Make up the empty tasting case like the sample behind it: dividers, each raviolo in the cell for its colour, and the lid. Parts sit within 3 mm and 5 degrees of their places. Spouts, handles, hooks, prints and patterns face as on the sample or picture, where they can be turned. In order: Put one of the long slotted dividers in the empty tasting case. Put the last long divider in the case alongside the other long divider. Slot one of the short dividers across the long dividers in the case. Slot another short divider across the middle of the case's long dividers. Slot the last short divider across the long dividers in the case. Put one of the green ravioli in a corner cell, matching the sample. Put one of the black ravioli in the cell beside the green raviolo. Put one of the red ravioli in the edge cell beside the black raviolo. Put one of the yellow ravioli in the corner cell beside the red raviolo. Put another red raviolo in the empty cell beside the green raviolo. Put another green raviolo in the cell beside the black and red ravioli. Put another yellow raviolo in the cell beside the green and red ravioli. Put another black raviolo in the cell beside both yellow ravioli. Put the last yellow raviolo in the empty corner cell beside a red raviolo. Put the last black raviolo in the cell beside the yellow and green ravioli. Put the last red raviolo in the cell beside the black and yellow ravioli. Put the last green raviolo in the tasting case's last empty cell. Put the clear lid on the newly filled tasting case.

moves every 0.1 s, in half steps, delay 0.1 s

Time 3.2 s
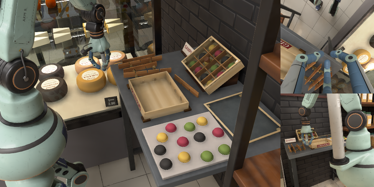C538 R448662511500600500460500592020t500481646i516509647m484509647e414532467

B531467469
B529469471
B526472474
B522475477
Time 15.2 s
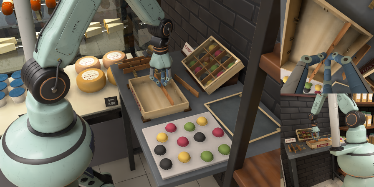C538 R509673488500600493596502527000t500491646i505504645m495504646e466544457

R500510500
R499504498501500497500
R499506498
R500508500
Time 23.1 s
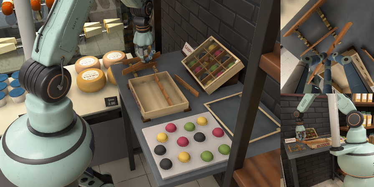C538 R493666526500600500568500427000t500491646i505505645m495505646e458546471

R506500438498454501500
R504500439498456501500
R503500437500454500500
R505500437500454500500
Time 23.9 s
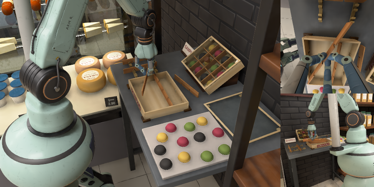C538 R495666498500600500599500488000t500491646i505505645m495505646e457538456

R504500450500454500500
R502502460498462501500
R501504469498474501500
R503508477500484500500
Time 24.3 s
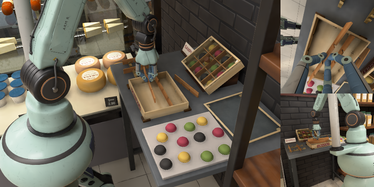C538 R495666487500600500598500520000t500491646i505505645m495505646e456535451

R501508488
R500508496
hold
hold
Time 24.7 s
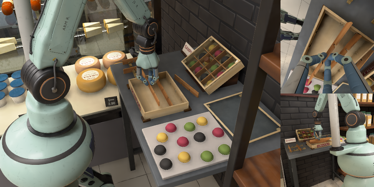C538 R496668484500600500596500527000t500491646i505505645m495505646e457535450

hold
R497500499493498499500
R495500498488498499500
R497508499492498497500
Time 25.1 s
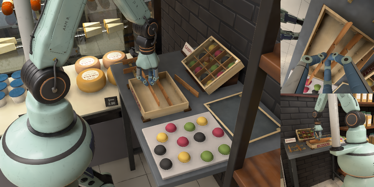C538 R495668484500600498596500528000t500491646i505505645m495505646e457536450

R500516500
R498516501
R499510503
R501508502
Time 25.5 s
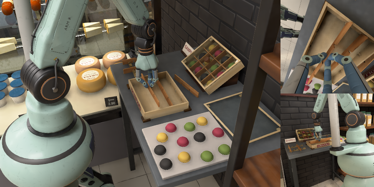C538 R495671484501600495596500529000t500491646i505505645m495505646e458537452

R500510500503500501500
R499510498
R501508497503500501500
hold
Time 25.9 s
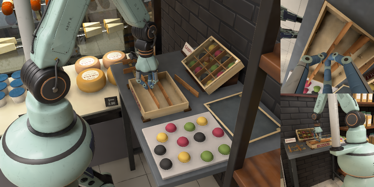C538 R495673484501600496596500529000t500491646i505505645m495505646e459538453

hold
hold
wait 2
R500502500499500503500
R500508500500500500500
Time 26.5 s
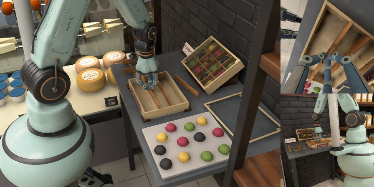C538 R495673484501600497596500529000t500491646i505505645m495505646e459538453

R501514502
R500510500
R500504500499500503500
R500506500
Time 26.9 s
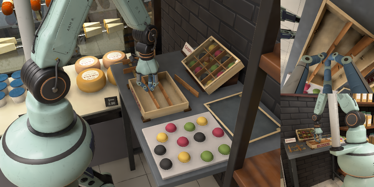C538 R495675484500600497596501529000t500491646i505505645m495505646e461539454

R500510500
R500508500
hold
hold
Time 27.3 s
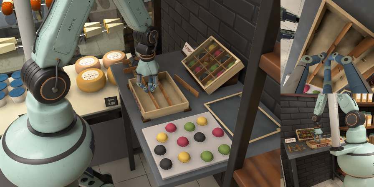C538 R495677484500600496596502529000t500491646i505505645m495505646e462540455

hold
R500504500502500499500
R500510500504500500500
R499512498
R499510498503500501500
R500506500
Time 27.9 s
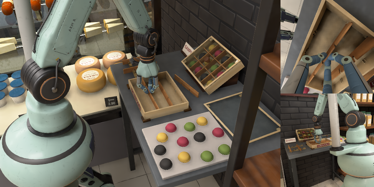C538 R495679484499600498596501529000t500491646i505505645m495505646e463541455

hold
hold
R500500500t500514493i485490490m516490489
R500498500t500499500i499500500m501500500
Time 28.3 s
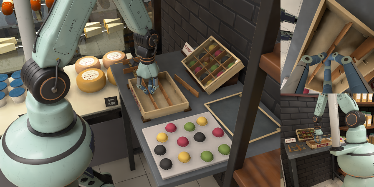C538 R495679484499600499596501529000t500491646i505505645m495505646e463541455

R500496500t500498500i502501500m498501500
R500492500t500496499i503502499m497502499
R500474500t500494499i506503500m493503499
R505456502t500493499i507502501m493503500
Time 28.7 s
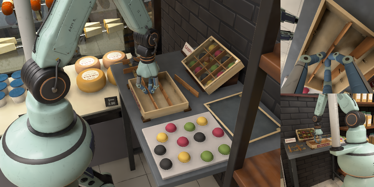C538 R495677484499600499596501529006t500487646i507506645m492506646e463541455

R527454508500498500500t500496501m494502501
R554460513500494500500t500499500i504501501m496501501
R581476521500490500500
R599492526500486500500i502501501
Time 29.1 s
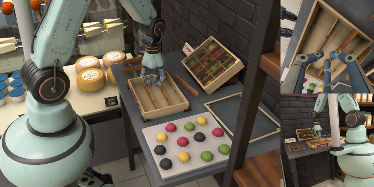C538 R503668486499600499595501532017t500482647i514508646m486509647e460538452

R606500527500486500500
R605500526502486499500
R594502524501486497500
R580504522501488497500
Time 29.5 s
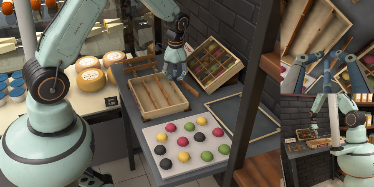C538 R526668492499600500591501542019t500483646i515509647m485509647e471547455

R555506515501492497500
R535508509501494497500
R517506503
hold
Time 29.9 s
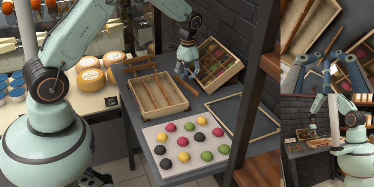C538 R537669495500600500588500547019t500483646i515509647m485509647e478554458

hold
hold
hold
R501512502
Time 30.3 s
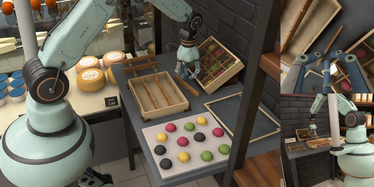C538 R537669495500600500588500547019t500483646i515509647m485509647e478554458

R500528504
R500538504
R502540504
R501530502
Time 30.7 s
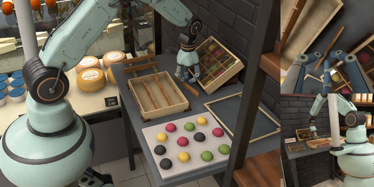C538 R537676496500600500588500547019t500483646i515509647m485509647e480557459

R500520500
R500510500
hold
hold
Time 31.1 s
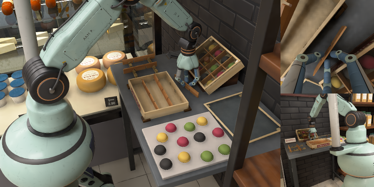C538 R538680496500600500588500547019t500483646i515509647m485509647e482560460

Rt500504501i495497500m504497500
hold
Rt500504501m505497500
Rt500506500i495497500m505497500
Rt500506500i495497500m505498500
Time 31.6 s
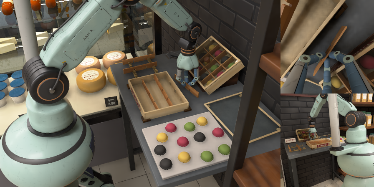C538 R538680496500600500588500547009t500487647i511507647m489506647e482560460

Rt500502500i495497500m505497500
Rt500500499i499499499m506496499
Rt500508496i493495495m507495495
Rt500519490i482488487m518489487
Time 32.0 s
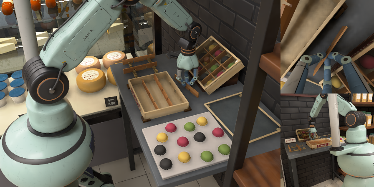C538 R538680496500600500588500547004t500488648i508505647m493505648e482560460

Rt500528483i472483476m526484476
Rt500528481i470481473m528482473
R500492500t500527482m528481474
R500480500i472481474m527481475
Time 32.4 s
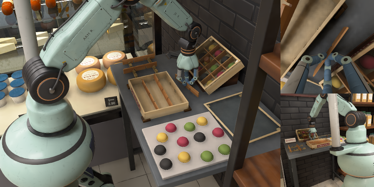C538 R538679496500600500588500547000t500491646i505505646m495505646e482560460

R500464500i471481474
R500452500i471481473
R497456497
R493464494500496500500
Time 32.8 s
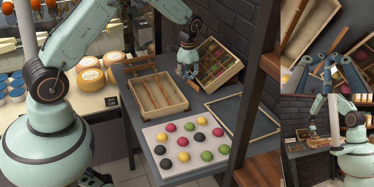C538 R538671496501600500588499547000t500491646i505505646m495505646e479556459

R485474485498488501500m528482473
R474482476499478503500
R467490471501466502500
R466496467500460500500m528482474
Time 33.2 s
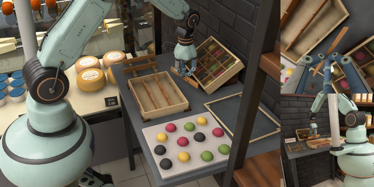C538 R533666492500600500581500558000t500491646i505505646m495505646e475551456

R466498467500456500500
R464500468500456500500
R464500468498456501500
R463500466498456501500
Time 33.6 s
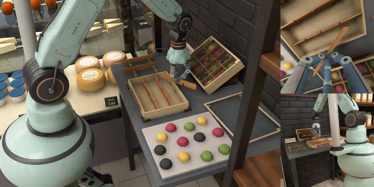C538 R525666484500600500558500581000t500491646i505505646m495505646e471545452

R463500466500456500500
R464500468500458500500
R464500468499456503500
R467500469499456503500
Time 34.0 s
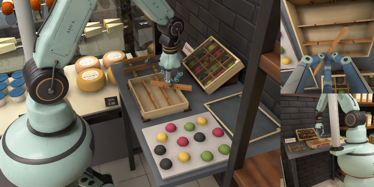C538 R517666477501600500528500596000t500491646i505505646m495505646e466540448

R469500470500456500500
R471502474500456500500
R475502478498456501500
R479502481498460501500
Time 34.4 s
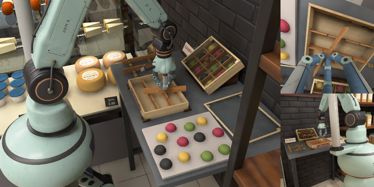C538 R510666471500600500494500600000t500491646i505505646m495505646e462536444

R483504486498470501500
R488506488500480500500
R492508492500490500500
R497508497
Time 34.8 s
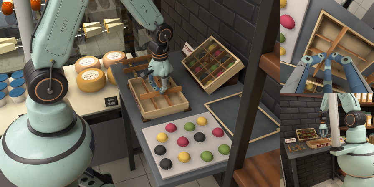C538 R507667468500600500474500596000t500491646i505505646m495505646e460535443

hold
hold
R500500500
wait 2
R500500500499498494500
